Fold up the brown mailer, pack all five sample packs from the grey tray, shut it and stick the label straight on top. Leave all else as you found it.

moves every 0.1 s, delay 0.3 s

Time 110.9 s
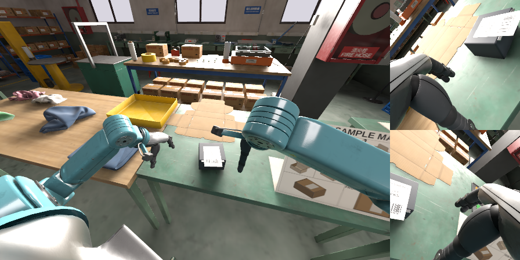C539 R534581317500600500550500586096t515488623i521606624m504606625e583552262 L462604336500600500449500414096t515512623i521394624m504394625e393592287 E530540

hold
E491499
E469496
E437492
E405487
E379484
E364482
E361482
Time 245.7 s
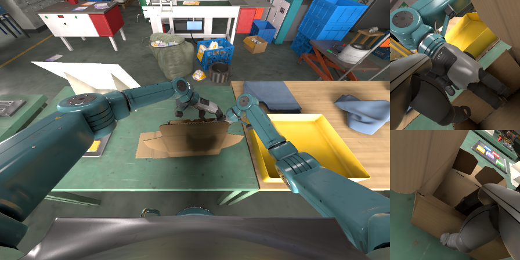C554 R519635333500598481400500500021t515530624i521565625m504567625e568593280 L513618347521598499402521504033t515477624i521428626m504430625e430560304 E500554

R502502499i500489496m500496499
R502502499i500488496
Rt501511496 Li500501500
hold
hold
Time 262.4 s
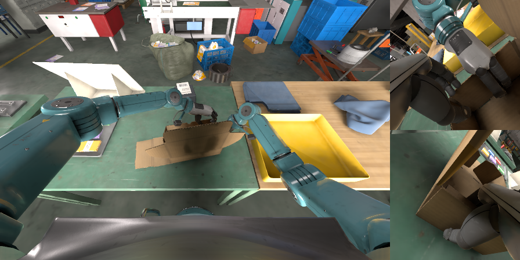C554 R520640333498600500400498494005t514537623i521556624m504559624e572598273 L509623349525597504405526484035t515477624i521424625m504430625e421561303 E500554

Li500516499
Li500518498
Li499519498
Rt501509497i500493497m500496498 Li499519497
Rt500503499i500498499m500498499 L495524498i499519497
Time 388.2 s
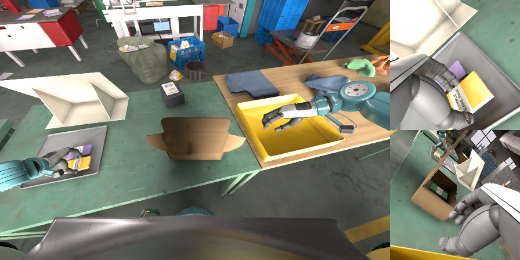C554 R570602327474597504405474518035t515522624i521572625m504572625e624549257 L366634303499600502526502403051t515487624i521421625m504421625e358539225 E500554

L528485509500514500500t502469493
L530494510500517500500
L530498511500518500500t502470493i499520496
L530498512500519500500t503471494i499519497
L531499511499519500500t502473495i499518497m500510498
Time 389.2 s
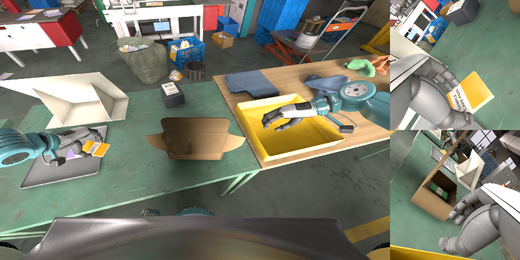C554 R570602327474597504405474517035t515522624i521572625m504572625e624549257 L395615313499600502479501402050t514486624i521422626m504421626e358537231 E500554

L530498512500519500500
L530498512500519500500t502475495i499515497
L530498511500519500500t502473495i499517497m500509498
L530498511500519500500t502472494i499518497m500510498e507505529
L530498511500519500500t502471494e509503531
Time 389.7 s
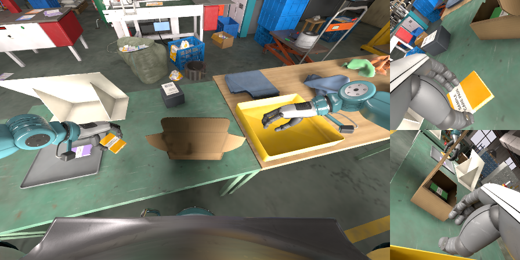C554 R570602327474597505405474517035t515522624i521572625m504572625e624549257 L412614319500600502446501416050t515487624i521422625m504421625e359541243 E500554

L530498511500518500500
L530498511500518500500
L530498511500519500500
L531498511500519500500t502473495
L530498511500518500500
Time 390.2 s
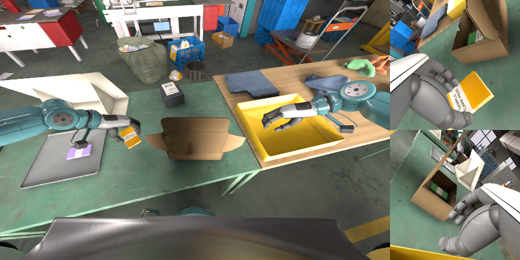C554 R570602327474597504405474517035t515522624i521572625m504572625e624549257 L428613325501600501420501440050t515486624i521421625m504421625e363544259 E500554

L530498511500518500500
L530499511500519500500
L530498511500519501500
L531499510500518501500t502474495i500517497m500509498
L535500508500514500500
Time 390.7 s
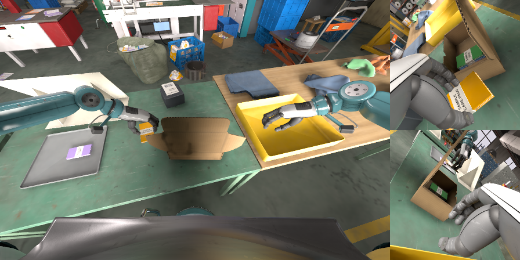C554 R570602327474597504405474517035t515522624i521572625m504572625e624549257 L445612331501600500404501471050t515487624i521422625m504421625e373548276 E500554

L540504504500510500500e530503525
L546507499500506500500e531502523
L551508496
L552510494
L549510495
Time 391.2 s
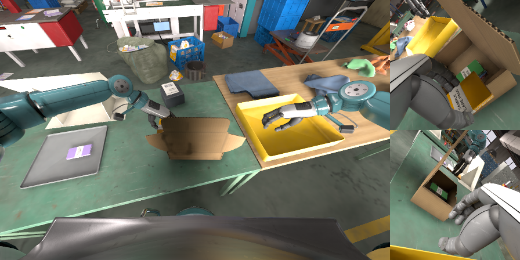C554 R570602327474597504405474517035t515522624i521572625m504572625e624549257 L463612335500600500400500500050t515487624i522422625m504421625e388551291 E500554

L531505497
hold
L500500500
Li499516497
L500503500
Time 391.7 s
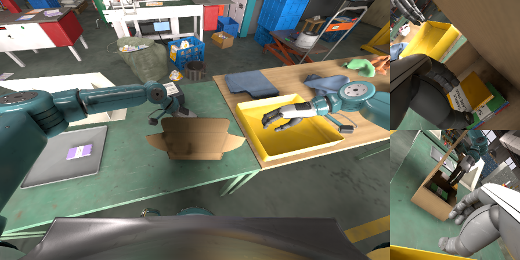C554 R570602327474597504405474518035t515522624i521572625m504572625e624550257 L488617333500600500400500502050t515487624i522422625m504421625e404554300 E500554

L502515499
L505528498e508511501
L506531498
L505526499
L502520499
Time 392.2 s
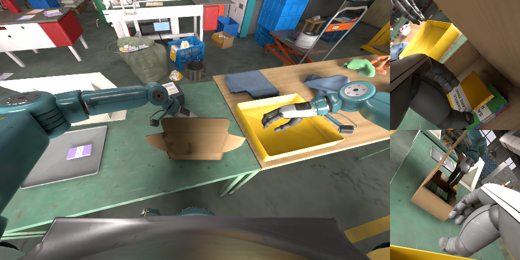C554 R570602327474596505405474517035t515522624i521572625m504572625e624550257 L488620333500600500400500502050t515487624i521422625m504421625e405556300 E500554

L500515499
L500508500
hold
hold
hold
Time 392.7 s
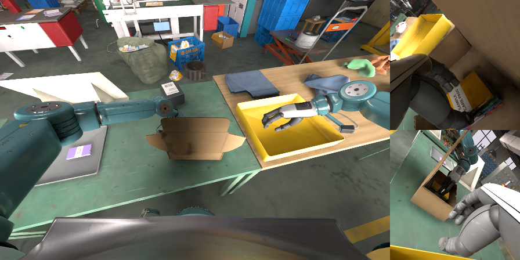C554 R570602327474597505405474517035t515522624i521572625m504572625e624549257 L490632332500600500400500502050t515487624i521422625m504421625e409562299 E500554

Lt501487498i500508499m500504499
Lt500501500i500501500m500501500
Li500499500m500499500
Lt500501500i500498500m500498500
Lt500501500i500497500m500497500
Lt500502500i500497500m500497500
Lt500507500i500492500m500492500
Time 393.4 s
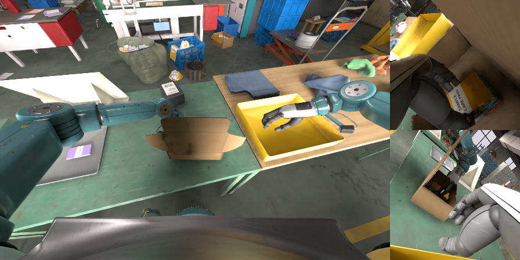C554 R570602327474597504405474517035t515522624i521572625m504572625e624549257 L490633332500600500400500502055t515489624i521420625m504420625e409562299 E500554

Lt500509500i500490500m500491500
Lt500507500
Lt501503500
Li500499500
Lm501499500
hold
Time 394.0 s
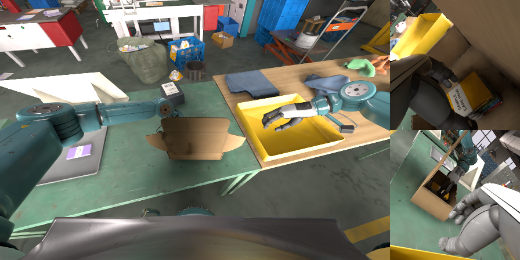C554 R570602327474597504405474517035t515522624i521572625m504572625e624549257 L490633332500600500400500502074t515498624i521409625m503409625e409562299 E500554

hold
L499491500
L498476501
L492464503
L484461504e483477499
L472468505e476480494
L459480505e470488488
L450488505e467493483
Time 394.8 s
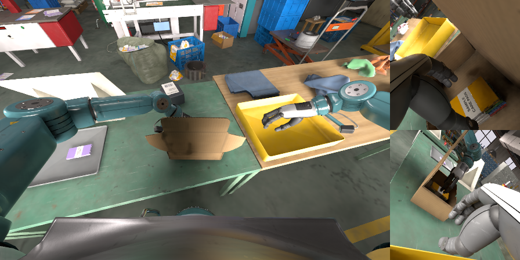C554 R570602327474596505405474517035t515522624i521572625m504572625e624549257 L489624332500600500400500502075t515498624i521408625m504409625e406558299 E500554

L448490506e469494481
L452492504500497500500e472494481
L458496500500491500500
L463499498500486500500
L467501496499484500500
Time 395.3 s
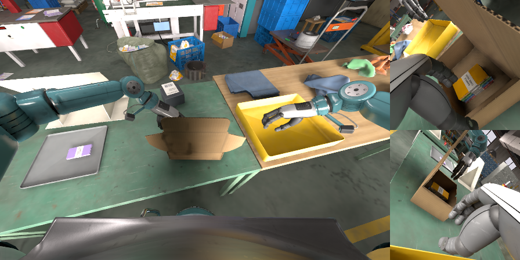C554 R570602327474596505405474517035t515522624i521572625m504572625e624549257 L467613335500600500400500502075t515498624i521408625m504409625e390551292 E500554

L469501495499482500500
L469501494500482500500
L468501494500482500500
L468502495500482500500
L469502495500482500500
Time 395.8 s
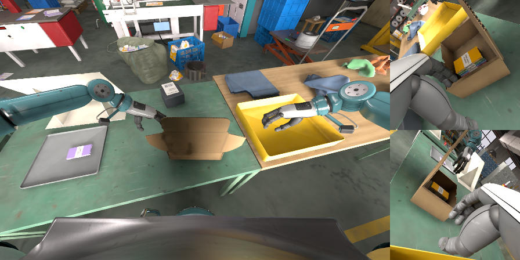C554 R570602327474596505405474518035t515522624i521572625m504572625e624549257 L447612334501600500403501477075t515498624i521408625m504409625e376549280 E500554

L469502495500482500500
L469501495500481500500
L469501494500481500500
L468502494501482500500
L468502495501482500500
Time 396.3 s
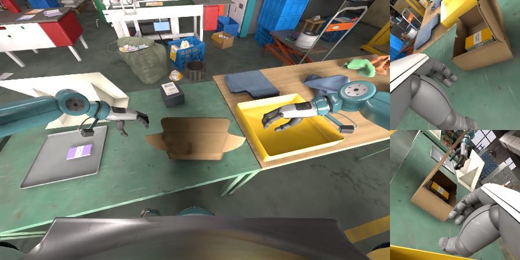C554 R570602327474596505405474517035t515522624i521572625m504572625e624549257 L429613331501600501416501445075t515498624i521408625m504409625e366546265 E500554

L469501495500482500500
L469501495500482500500
L469501495500482500500
L468501495500482500500
L468501495500482500500
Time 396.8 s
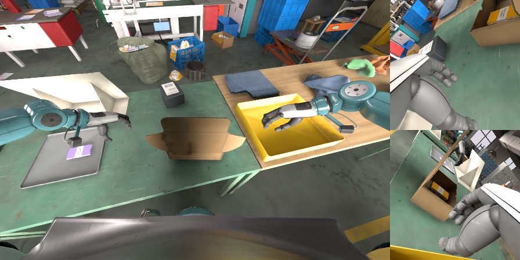C554 R570602327474596505405474517035t515522624i521572625m504572625e624549257 L412613329501600502440502420075t515498624i521408625m504409625e361543251 E500554

L469502494500481500500
L469502495500481501500
L469501495500482501500
L468501495500482500500
L468502494500482500500
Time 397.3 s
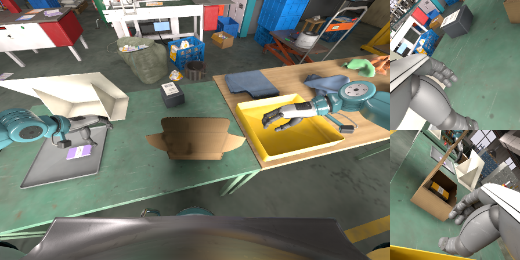C554 R570602327474596505405474517035t515522624i521572625m504572625e624549257 L395614326501600502471502404075t515498624i521408625m504409625e359540241 E500554

L468502494500482500500
L468501495501482500500
L469505495501483500500
L468512495500486500500
L466521496500491500500
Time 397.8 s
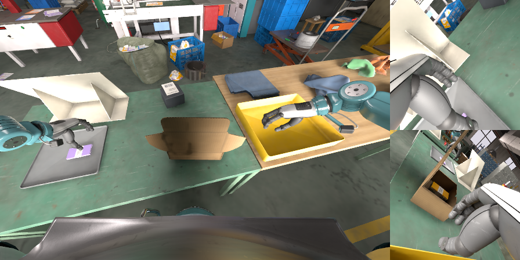C554 R570602327474596505405474517035t515522624i521572625m504572625e624549257 L378615323500600502505502400075t515498624i521408625m504409625e358538234 E500554

L465530498
L472528498
L487514499
L497503499500500501500
hold
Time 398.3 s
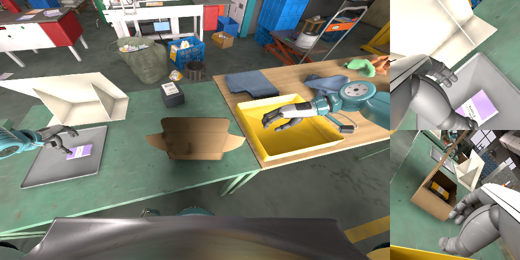C554 R570602327474596505405474517035t515522624i521572625m504572625e624549257 L360624321500600503526503403075t515498624i521408625m504409625e358538234 E500554

hold
L500513501
L500525502
L501525501
L500517500
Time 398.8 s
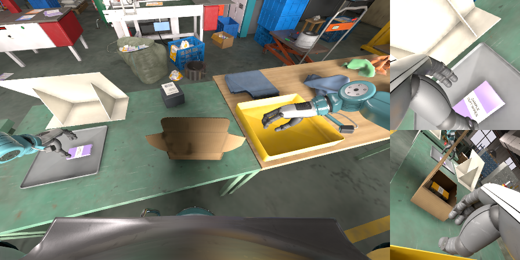C554 R570602327474597505405474517035t515522624i521572625m504572625e624549257 L356627320499600503526503403075t515498624i521408625m504409625e358539236 E500554

L500513500
L500512500
L500508500
L500503500
Lt500499500
